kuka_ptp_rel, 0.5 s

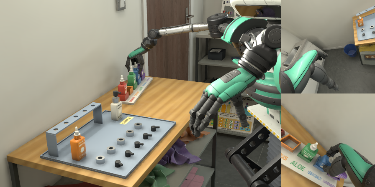R joints 70 96 -76 63 109 -42 -17, 408 -744 77, 0 0 -100, 93 -38 0, 26, tips 14 26 124, 23 67 125, 5 67 125, -10 43 56, -22 42 51. L joints 1 70 47 133 80 -101 28, 370 364 274, 0 0 -100, -100 0 0, 96, tips 15 12 123, 21 -106 124, 4 -106 125, -13 -107 122, -28 -104 102. Torso joints 229. Base. Camera 653 1094 636, -14 -93 -34, -99 16 -3

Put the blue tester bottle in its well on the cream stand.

R: PTP_REL {A1 0.11, A2 0.13, A3 0.26, A4 0.13, A5 -0.27, A6 -0.30, A7 0.16}
R: GRIP(28.8)
R: SET_thumb({thumb_x -4.0, thumb_y -33.3, thumb_z 12.0})
R: SET_index({index_x 1.9, index_y 18.4, index_z 5.6})
R: SET_middle({middle_x 0.5, middle_y 17.3, middle_z 6.9})
L: PTP_REL {A1 0.00, A2 -0.07, A3 0.06, A4 0.01, A5 0.00, A6 -0.05, A7 -0.05}
